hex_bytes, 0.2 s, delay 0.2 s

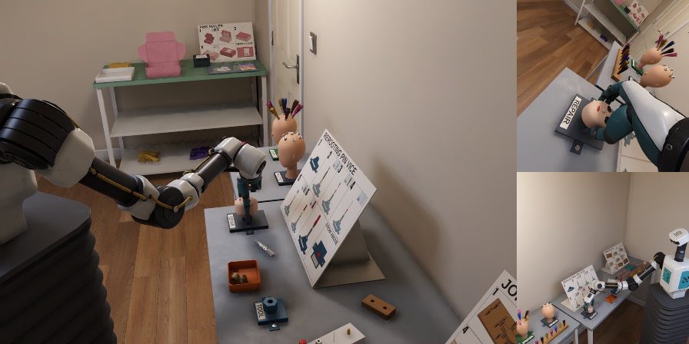R -68 707 1289, 0 100 6, -12 -6 99, 53, tips 14 10 124, 24 78 125, 6 78 125, -10 43 56, -22 42 51. Base. Camera 778, -2 42 91, 100 4 0

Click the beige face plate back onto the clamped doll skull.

7FA8037FD80080080022E80880281280681F80780081E8068017FE8308007F881C800800800
